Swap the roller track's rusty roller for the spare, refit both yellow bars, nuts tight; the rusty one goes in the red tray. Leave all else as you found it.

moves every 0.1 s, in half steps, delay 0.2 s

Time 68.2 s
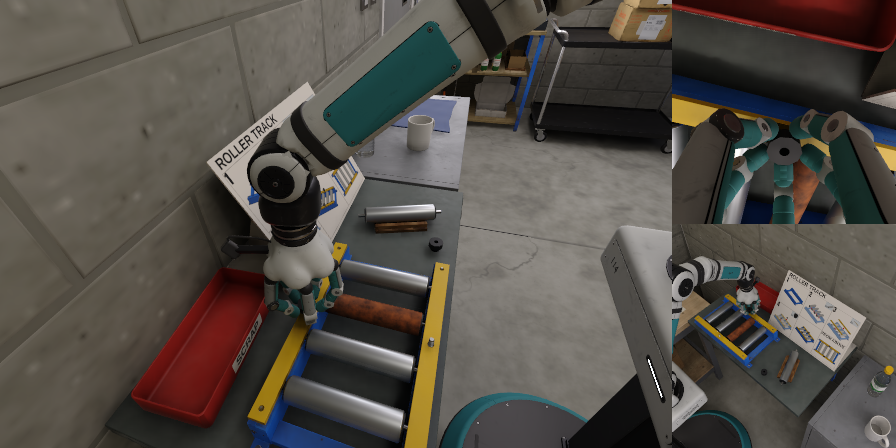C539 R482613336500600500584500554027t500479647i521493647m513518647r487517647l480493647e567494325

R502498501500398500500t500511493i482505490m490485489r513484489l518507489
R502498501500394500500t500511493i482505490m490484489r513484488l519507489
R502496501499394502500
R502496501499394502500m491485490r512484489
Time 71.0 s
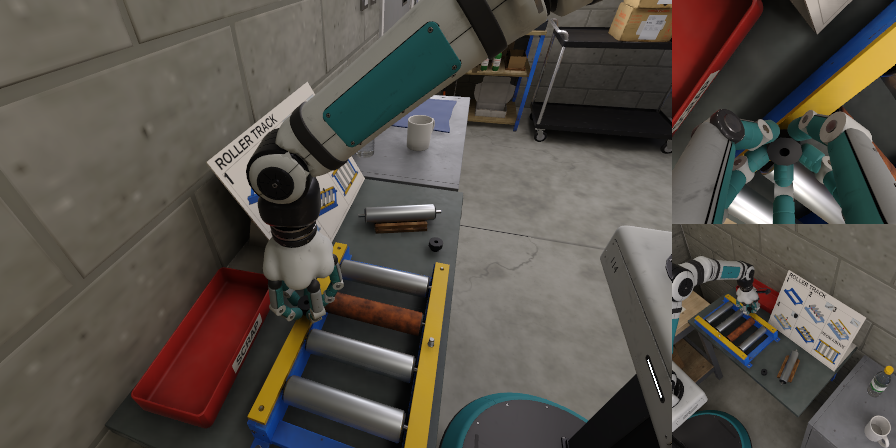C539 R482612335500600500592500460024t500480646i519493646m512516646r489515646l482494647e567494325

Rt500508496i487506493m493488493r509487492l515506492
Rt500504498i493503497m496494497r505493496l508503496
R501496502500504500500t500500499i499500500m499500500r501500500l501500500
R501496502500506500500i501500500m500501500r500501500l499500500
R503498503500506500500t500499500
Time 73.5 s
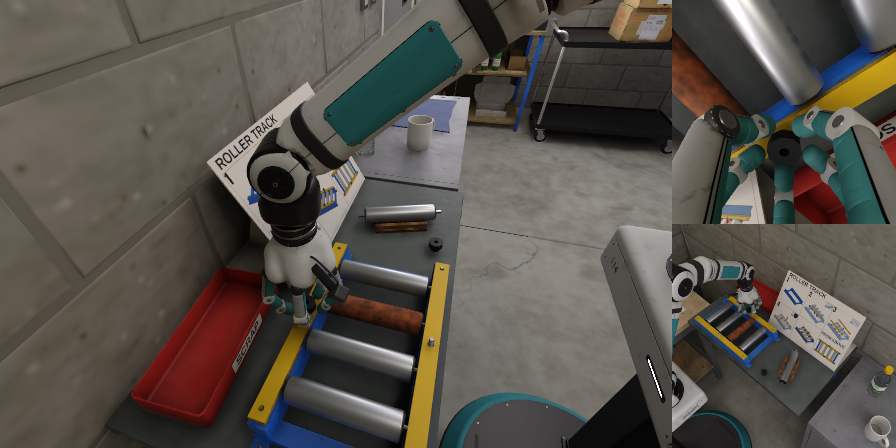C539 R482612336500600501409500541035t500475647i524492646m515521647r485521646l476492646e567494325

R502498501500604500500
R504496501500604500500
R504496501499606502500
R504498501499606502500
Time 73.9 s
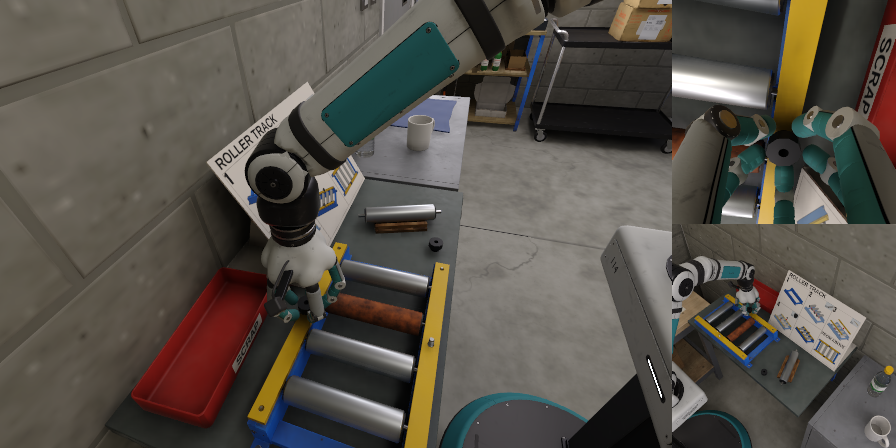C539 R482612336501600500474500597035t500475647i524492646m515521647r485521646l476492646e567494325

R502498501500606500500
R502498501500606500500
R501498502500606500500
R503498503500590500500
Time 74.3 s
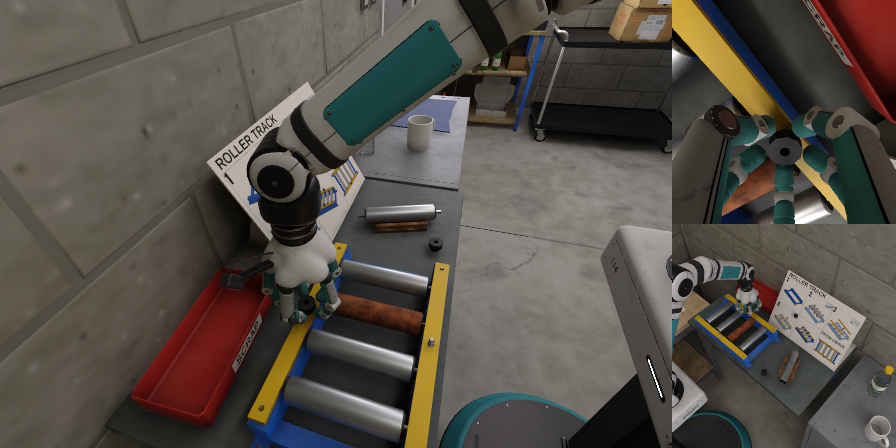C539 R482612335500600500550500586035t500475647i524492646m515521647r485521646l476492646e567494325

R504498501500548500500
R502498501500514500500
R502498501
hold
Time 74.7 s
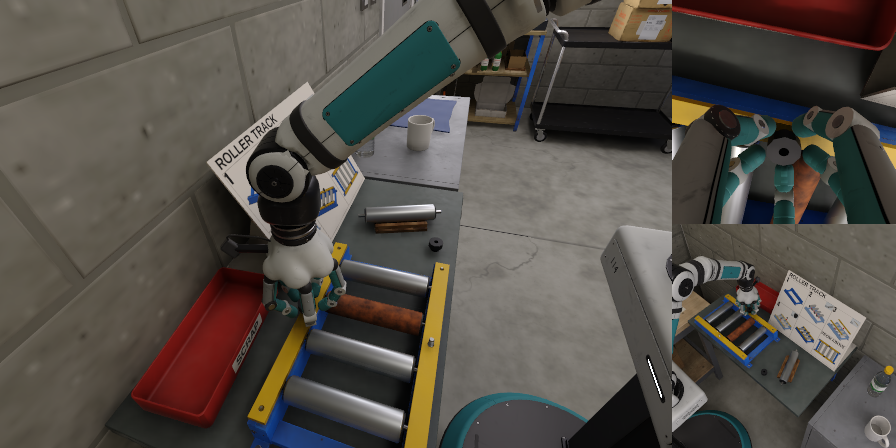C539 R482612336500600500586500550035t500475647i524492646m515521647r485521646l476492646e567494325

Rt500503500i498501500m498497500r501498500l502501500
R504498501500496500500t500505500i496501500m497496500r502497500l504502500
R504498501500494500500t500505500m497495500r502497500
R502498501499494502500t500505500i496501500m496495499r502496500l504502500
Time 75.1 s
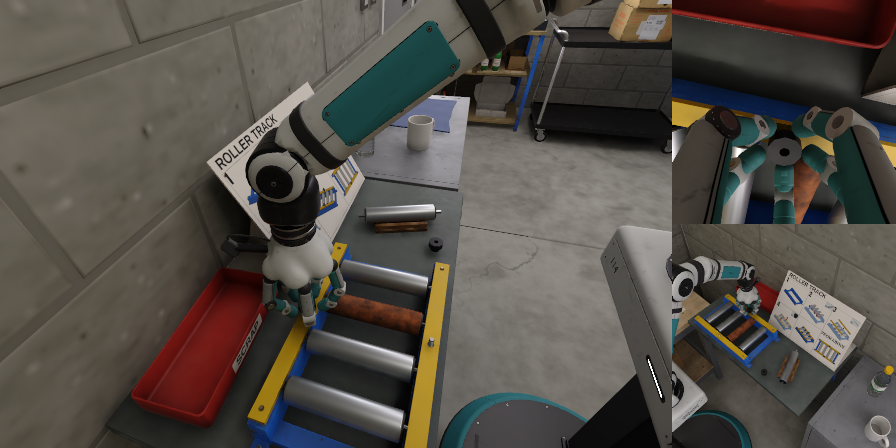C539 R482612336500600500586500551032t500476647i523493646m514519647r486520646l477492646e567494325

R502498501499478502500t500500499i501500500m499499499r502496500l504501500
R504498501500444500500t500501500i499500500m499498499r500499500l501500500
R502498501500414500500t500506498i492502497m495492496r504495497l506502497
R501498502500400500500t500511495i486504493m492487493r508491494l511505493
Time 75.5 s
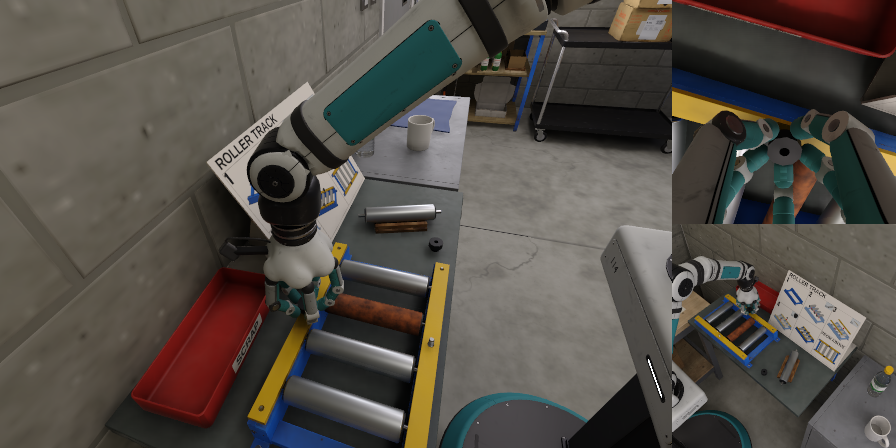C539 R482612336500600500573500568027t500479647i522493647m512518647r487517647l480493647e567494325

R501498502500396500500t500514493i481505490m489482489r512486490l517507490
R502498501500394500500t500513493m490482489
R502496501500394500500
R502496501500394500500i484505491l516507491
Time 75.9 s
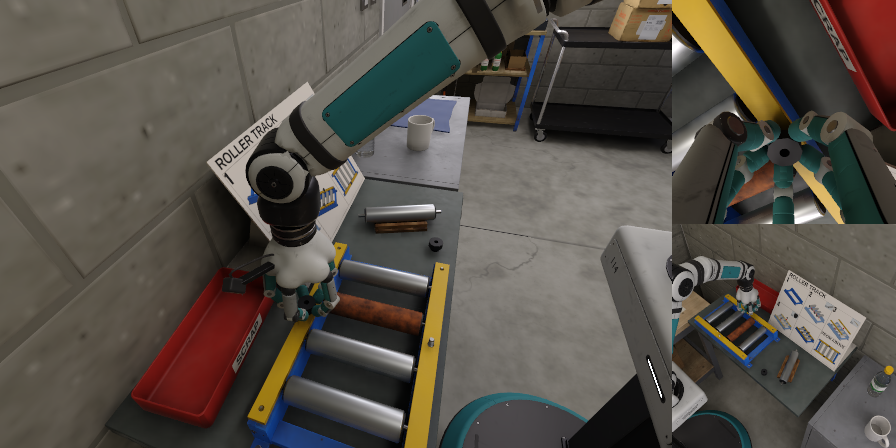C539 R482612336500600500506500600024t500481646i519494646m511517647r488516646l482493646e567494325

R501496502500394500500
R501496502500394500500
R502496501500394500500
R502496501498394499500m491482489l515508490
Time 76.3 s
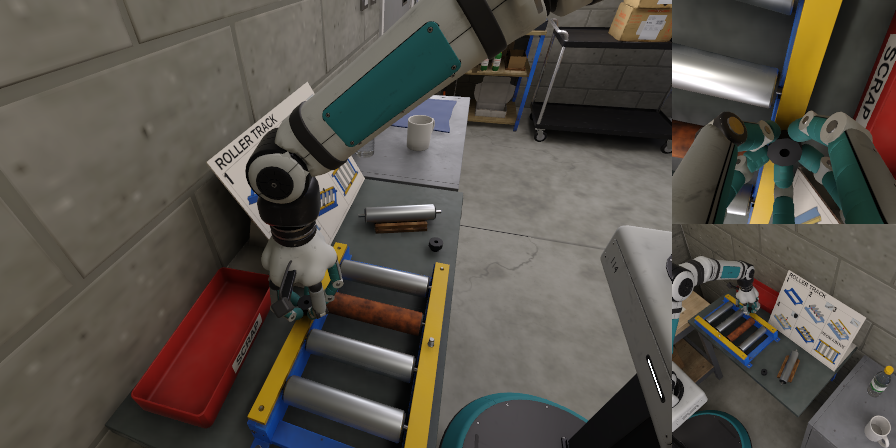C539 R482612336501600501441500581024t500481646i519494646m511517647r488516646l482493646e567494325

R502496501498394499500
R502496501499394502500
R502496501499394502500
R502496501500394500500
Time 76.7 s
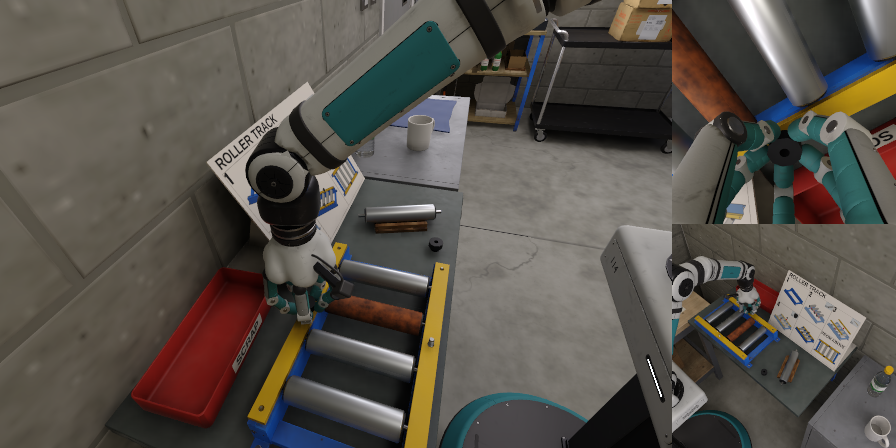C539 R482612336500600500400500505024t500481646i519493646m511517647r488516646l481494646e567494325

R502496501500394500500
R502496499500394500500
R502496499500394500500
R502496499500394500500i484507491m491481489l515508491
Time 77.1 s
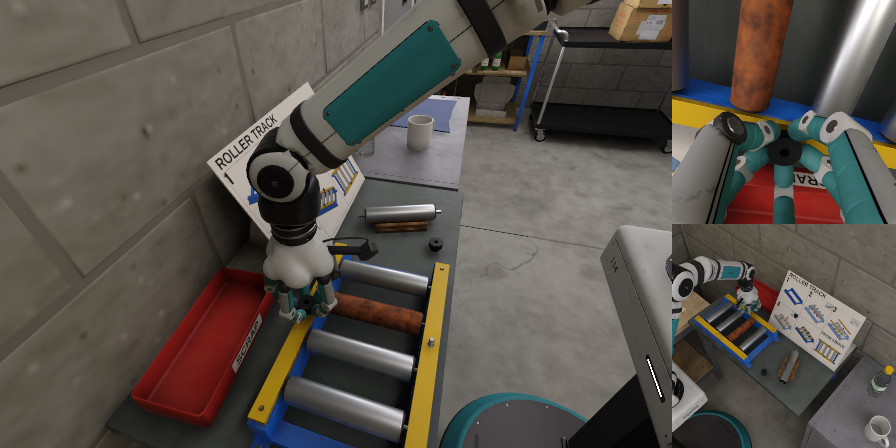C539 R482612336500600500420500440024t500481646i519493646m511517647r488516646l482494646e567494325

R502496499500394500500
R502496499499394502500
R504496499499394502500
R504496501500394500500
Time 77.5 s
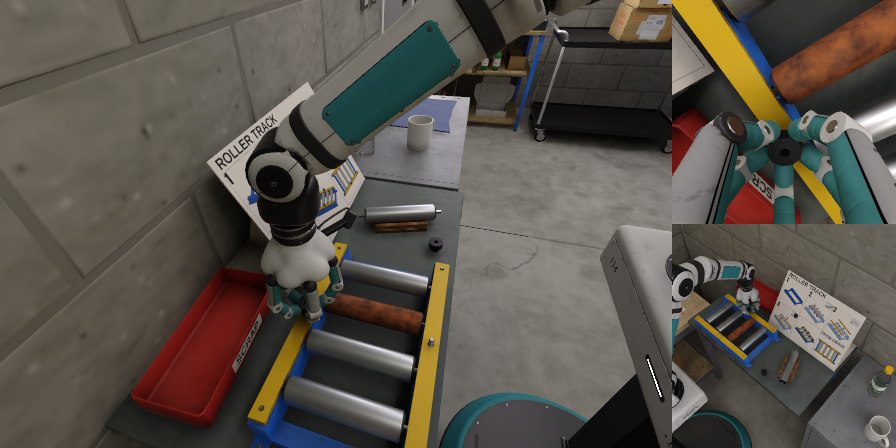C539 R482612336500600500496500400024t500481647i519493646m512516647r488516646l482494646e567494325

R504496501500394500500
R504496499500394500500
R504496501500394500500
R504496501500404500500
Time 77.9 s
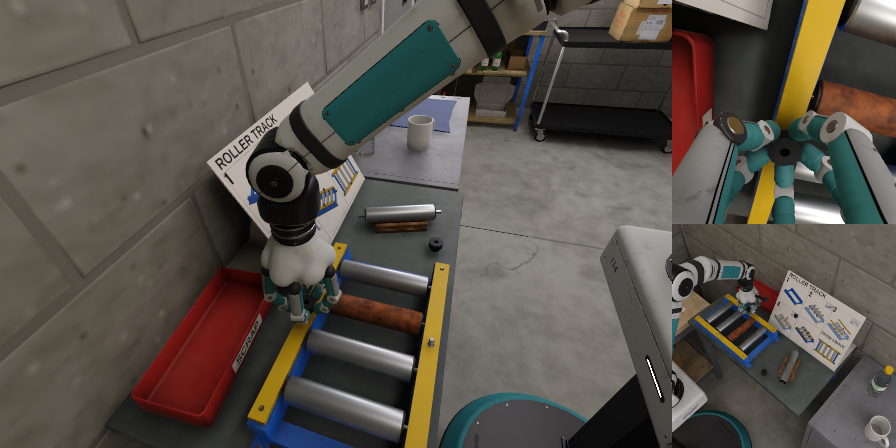C539 R482612336500600500568500427024t500481647i519493646m512516647r488516646l482494646e567493325

R504496501500442500500
hold
hold
Ri485507491m491483490r510487491l514508492
